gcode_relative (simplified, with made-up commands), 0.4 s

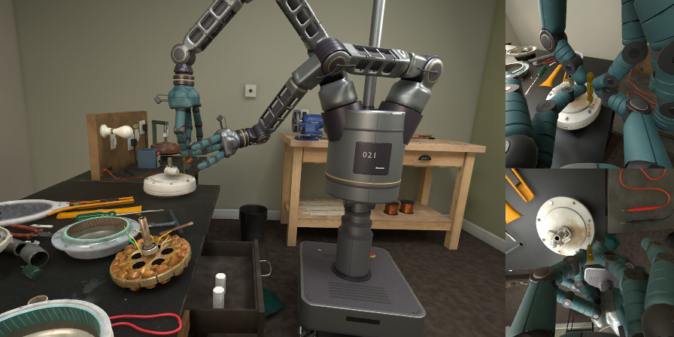R 309 -799 330, 0 0 -100, -100 -9 0, 10, tips 0 -20 230, 37 125 232, 0 18 234, -37 126 232. L 305 -792 292, 50 -84 -22, -86 -51 -1, 16, tips 0 25 232, 37 -158 212, 0 -19 235, -37 -164 207. Camera 1490 -344 496, -97 -13 -21, -14 99 4

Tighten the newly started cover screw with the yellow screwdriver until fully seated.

T1 G91 G1 X0.0 Y0.0 Z0.0 A0.0 B0.0 C0.0 S0.0
T2 G91 G1 X0.0 Y0.0 Z0.0 A0.0 B0.0 C0.0 S0.1
T2 M100 (thumb) 0.0 -2.7 -0.8
T2 M100 (index) 0.0 1.5 1.5
T2 M100 (middle) 0.0 4.5 -1.3
T2 M100 (ring) 0.0 1.9 2.2
